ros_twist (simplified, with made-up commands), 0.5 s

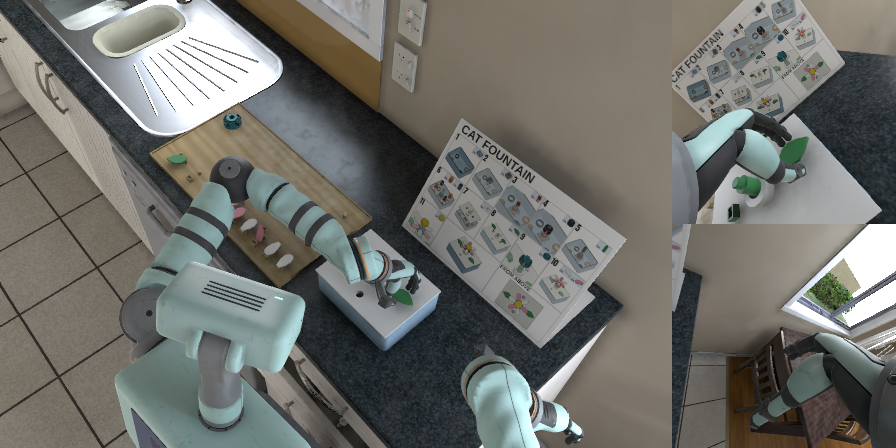R 365 -363 284, 0 0 -100, 64 -77 0, 81, tips 13 -10 103, 18 89 104, 3 90 105. L 497 -4 104, -3 -15 -99, -99 12 1, 36, tips 13 -15 105, 19 -63 106, 6 -63 105. Base. Camera -87 -378 1269, 43 41 -80, 69 -72 0

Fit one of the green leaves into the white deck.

right_twist: {linear: {x: 0.000, y: 0.001, z: 0.000}, angular: {x: 0.00, y: 0.00, z: 0.00}}
right_gripper: {position: 0.081}
right_thumb: {thumb_x: 0.000, thumb_y: 0.000, thumb_z: 0.000}
right_index: {index_x: 0.000, index_y: 0.000, index_z: 0.000}
right_middle: {middle_x: 0.000, middle_y: 0.000, middle_z: 0.000}
left_twist: {linear: {x: 0.001, y: 0.000, z: 0.028}, angular: {x: 0.24, y: -0.06, z: -0.04}}
left_gripper: {position: 0.034}
left_thumb: {thumb_x: -0.001, thumb_y: -0.003, thumb_z: 0.000}
left_index: {index_x: 0.001, index_y: 0.005, index_z: 0.000}
left_middle: {middle_x: 0.000, middle_y: 0.003, middle_z: 0.000}
cmd_vel: {linear: {x: 0.000, y: 0.000}, angular: {z: 0.000}}
